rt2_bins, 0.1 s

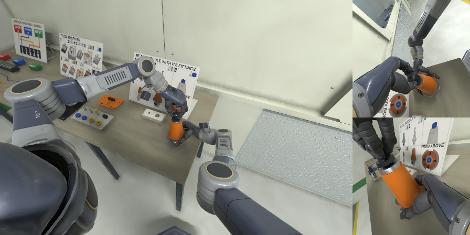R 521 208 64, -43 73 -53, 87 50 -1, 87, tips 16 -6 124, 22 99 124, 5 93 126, -12 91 122, -28 93 108. L 522 208 211, 0 0 -100, -28 96 0, 13, tips 15 -32 124, 24 -60 125, 6 -60 125, -10 -42 56, -22 -42 51. Base. Head 23 48. Camera 105 32 697, 62 26 -74, 39 -92 0

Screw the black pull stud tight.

0 128 128 128 128 128 128 64 128 128 128 128 128 128 128 128 128 128 128 128 128 128 128 128 128 128 128 128 85 255 128 128 128 128 128 128 128 128 128 128 128 128 128 128 128 128 128 128 128 128
